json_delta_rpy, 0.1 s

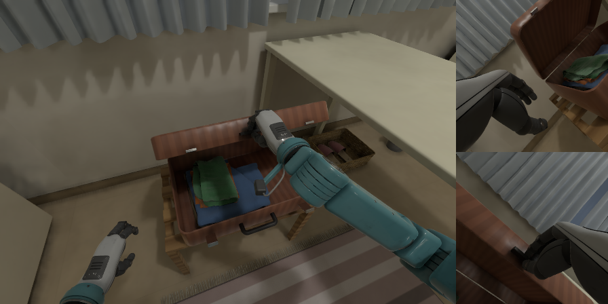R 630 -177 764, 70 5 -71, 71 5 70, 3, tips 15 39 123, 21 57 125, 4 58 124. L 491 178 582, 49 -10 -87, -85 17 -50, 42, tips 15 -18 124, 21 -75 126, 4 -75 126. Base. Head -14 47. Camera 281 -20 1089, 66 -16 -73, -24 -97 0

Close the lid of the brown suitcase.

{"right": {"position": {"x": -5.9, "y": -1.0, "z": -6.4}, "rotation": {"roll": 0.0, "pitch": -1.5, "yaw": 0.0}, "grip": 0.00}, "left": {"grip": 0.44}}
